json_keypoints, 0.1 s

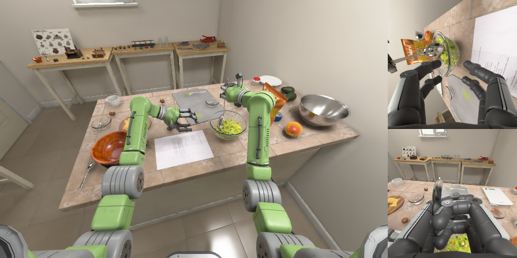R 761 -144 285, 90 36 -27, 38 -93 4, 0, tips 20 26 116, 18 -12 78, -18 -15 81, -18 19 115. L 659 10 149, 18 -83 -53, -11 52 -85, 42, tips 19 29 147, 18 -29 147, -18 -29 147, -18 29 147. Base. Head 0 45. Camera 117 0 647, 71 0 -71, 0 -100 0
{"right": {"points": [653.4, -186.3, 317.1, 757.2, -134.5, 284.9, 764.8, -153.0, 285.6], "thumb": [20.5, 25.9, 115.9], "index": [18.4, -11.7, 77.9], "middle": [-18.4, -15.0, 81.0], "ring": [-18.4, 18.6, 114.9]}, "left": {"points": [637.9, 109.8, 212.9, 655.6, 26.5, 122.9, 662.5, -5.7, 175.4], "thumb": [18.6, 28.7, 146.6], "index": [18.4, -29.2, 146.6], "middle": [-18.4, -29.2, 146.9], "ring": [-18.4, 28.8, 146.7]}, "base": [0.0, 0.0, 0.000], "head": [0.000, 0.780]}

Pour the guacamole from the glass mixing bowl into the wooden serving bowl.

{"right": {"points": [653.2, -186.4, 317.0, 757.0, -134.6, 284.7, 764.5, -153.1, 285.5], "thumb": [19.7, 32.3, 106.2], "index": [18.4, -16.7, 78.9], "middle": [-18.4, -17.4, 86.1], "ring": [-18.4, 25.6, 101.9]}, "left": {"points": [637.6, 109.9, 213.0, 655.4, 26.4, 123.2, 662.3, -5.5, 175.3], "thumb": [18.6, 28.0, 146.6], "index": [18.4, -29.3, 146.6], "middle": [-18.4, -29.3, 146.9], "ring": [-18.4, 28.3, 146.7]}, "base": [0.1, 0.0, 0.000]}
